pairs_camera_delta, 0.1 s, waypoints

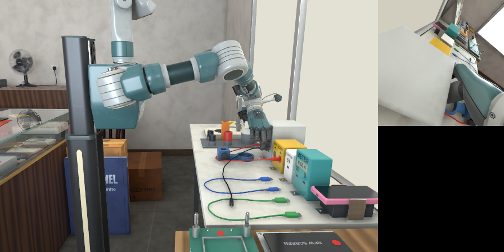R 286 77 1035, 8 97 22, 2 22 -97, 4, tips 14 38 124, 22 58 126, 6 57 125, -10 43 56, -22 42 51. Base. Camera 358, 1 -97 -22

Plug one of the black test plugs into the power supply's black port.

position x=+9 y=-1 z=+1 rotation rx=+0.4 ry=+0.3 rz=-1.1 grip=-4 thumb thumb_x=+9 thumb_y=+42 thumb_z=-26 index index_x=-3 index_y=-24 index_z=-12 middle middle_x=-1 middle_y=-22 middle_z=-13 ring ring_x=+0 ring_y=-1 ring_z=+0 little little_x=+1 little_y=-1 little_z=+0 | base forward=+0 left=+0 turn_left=+0.0
